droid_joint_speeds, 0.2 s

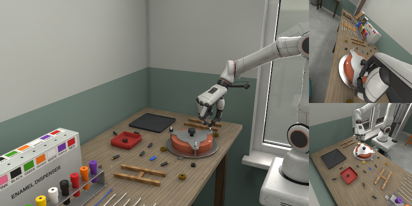R joints 25 -3 122 23 78 -128, 476 -29 85, 2 6 -100, 50 86 6, 3, tips 24 49 155, 25 82 158, 9 64 89, -14 61 80, -31 59 72. Torso joints 353. Base. Camera 41 1217 648, 48 -81 -33, -86 -51 -1

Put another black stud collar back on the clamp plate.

[-0.01, 0.02, -0.01, 0.01, -0.01, 0.00, 1.00, 0.000, 0.000, 0.000, 0.000, 0.000, 0.000, 0.000, 0.000, 0.000, 0.000, 0.000, 0.000, 0.000, 0.000, 0.000, 0.000, 0.000, 0.000, 0.00]
